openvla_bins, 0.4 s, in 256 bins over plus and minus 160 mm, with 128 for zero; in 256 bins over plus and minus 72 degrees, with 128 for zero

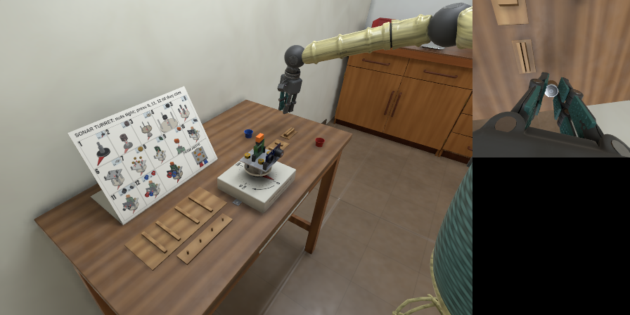R 224 -225 1229, -3 73 68, -52 -60 61, 21. Base. Camera 648, 0 -81 -59

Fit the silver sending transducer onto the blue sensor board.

116 149 45 157 115 132 0 128 128 128
